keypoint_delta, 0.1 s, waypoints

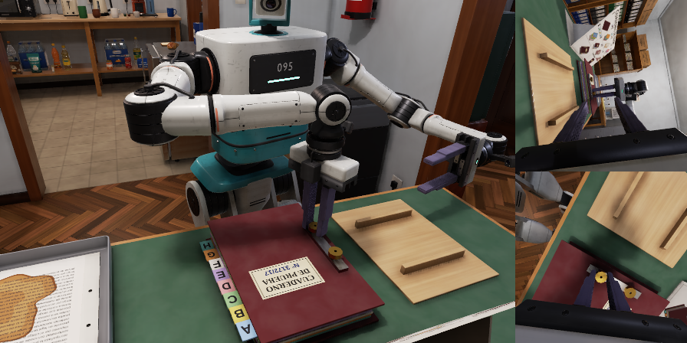R 128 459 615, 0 100 0, 69 0 -73, 26. L 400 401 738, -85 5 -53, -5 -100 -2, 64. Base. Camera 536, 1 48 88, 100 -2 0

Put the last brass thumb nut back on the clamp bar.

R501501500523499503479500500 L500500501 B500500500
